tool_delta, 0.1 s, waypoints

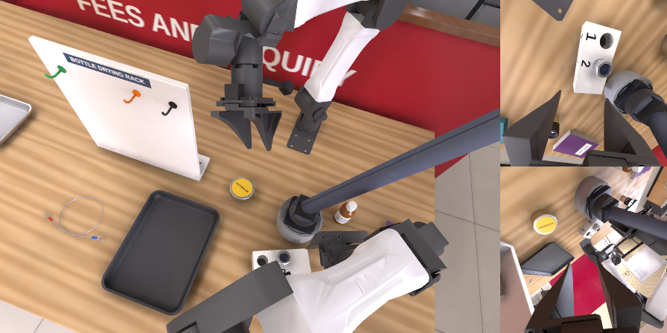R 57 477 335, 6 67 -74, 81 -47 -36, 43. L 171 585 118, -5 98 18, -5 -18 98, 75. Camera 661, 7 86 51, 100 -8 0

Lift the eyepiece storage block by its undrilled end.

R501500501501500501501 L504504506500500498500
